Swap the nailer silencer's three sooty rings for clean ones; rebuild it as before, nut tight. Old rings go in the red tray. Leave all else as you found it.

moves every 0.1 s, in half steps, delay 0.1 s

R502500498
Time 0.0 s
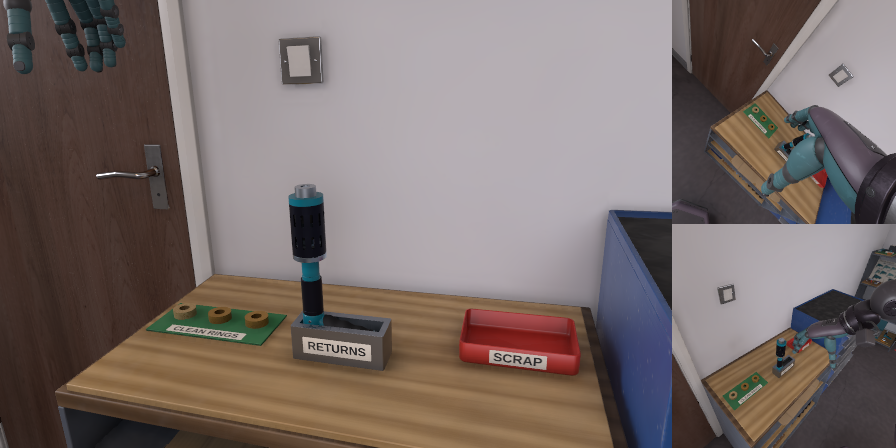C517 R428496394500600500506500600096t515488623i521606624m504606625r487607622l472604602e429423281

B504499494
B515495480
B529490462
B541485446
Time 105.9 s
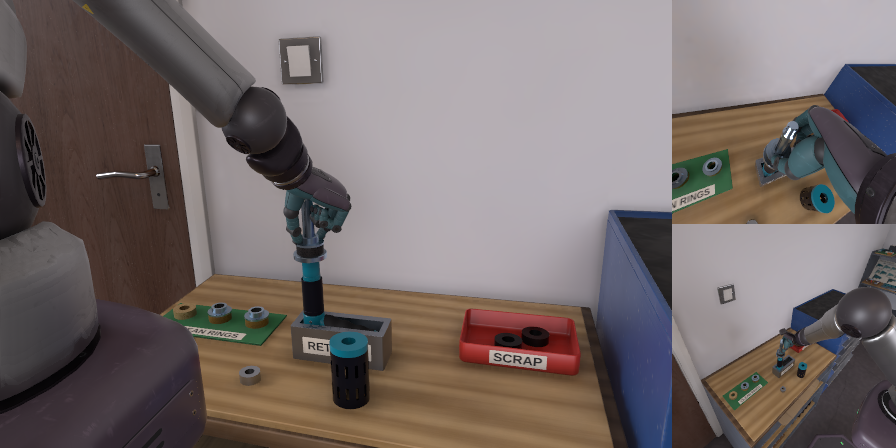C517 R487562443480593532586500552014t516526624i515566626m506544567r490540559l479540553e424451376

R500472496m500500497l500501498
R500448496m500501498r499501499e538446455
R502430496e560428435
R502426496e577422425
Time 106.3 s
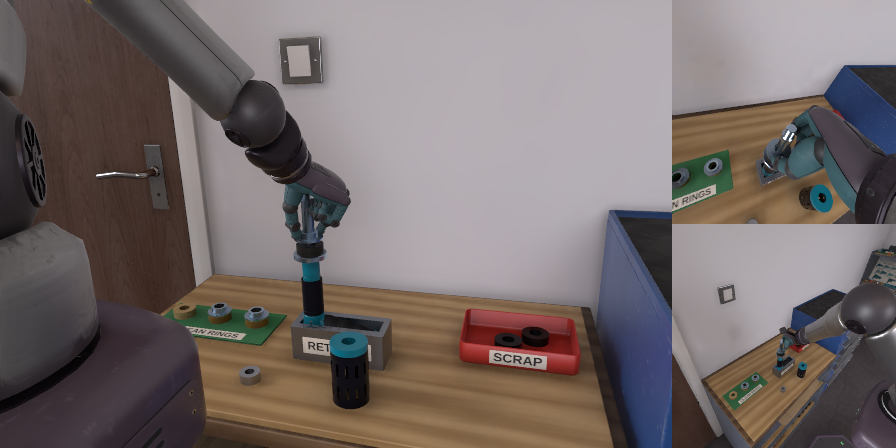C517 R487557443480593532586500552014t516526624i515566626m506545563r490541557l478541551e429445371

R502426496r500502499l500501500e604422415
R502430498e629430409
R502430500e629442409
R500432500e606460419
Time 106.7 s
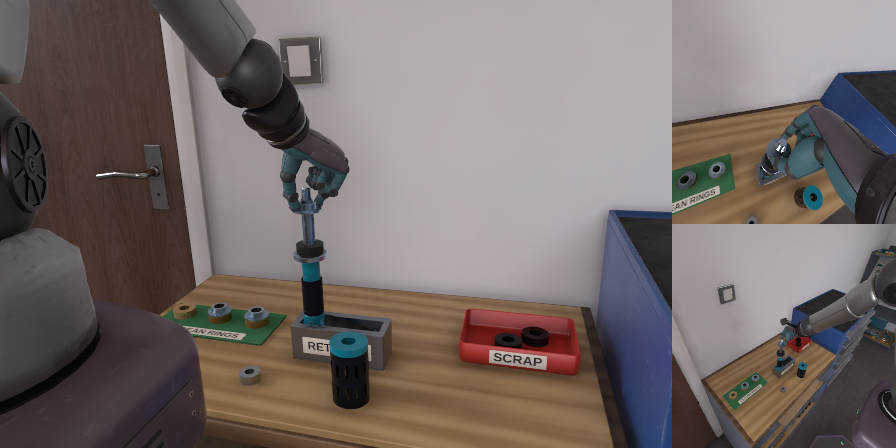C517 R487547442480593532586501552014t516526624i515566626m506545563r490543556l478542551e441435361

R494436503e575474433
R468452515e538486461
R443474531e507498493
R415506548e479512532
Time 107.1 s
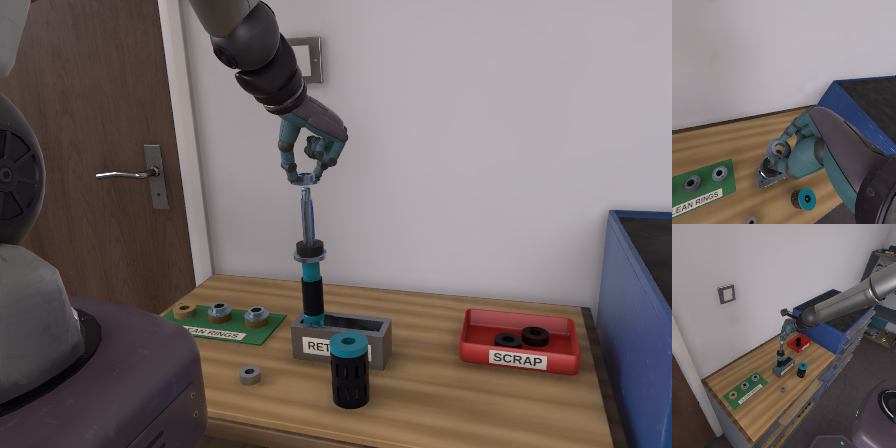C517 R486536444481593532586500552014t516526624i515566626m506545563r490543556l478542551e455430349

R398534561e460524559
R392554564e449536578
R392566564e444544583
R394574563e442552585
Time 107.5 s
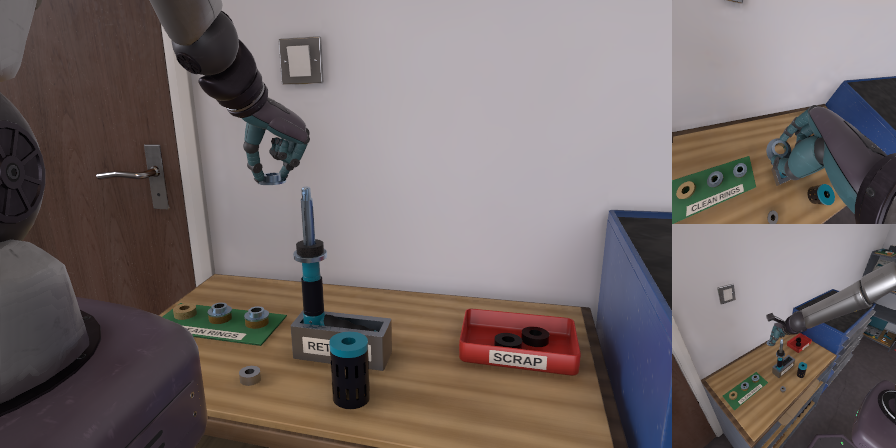C517 R472540453480593531586501552014t516526624i515566626m506545563r490543556l478542551e451433356

R396578561
R398582559
R400586557502500500500
R405590555
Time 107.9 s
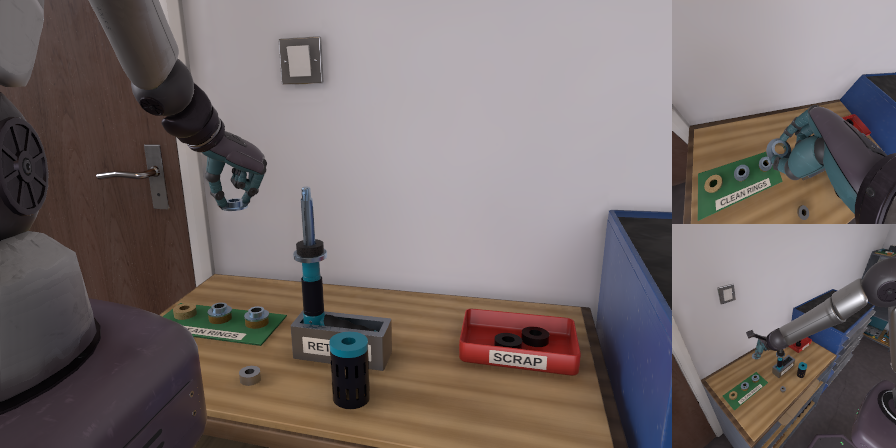C517 R452555465481593531586500552014t516526624i515566626m506545563r490543556l478542551e439445373

R406594556
R411598554
R415602550e446600565
R424610543e446606559
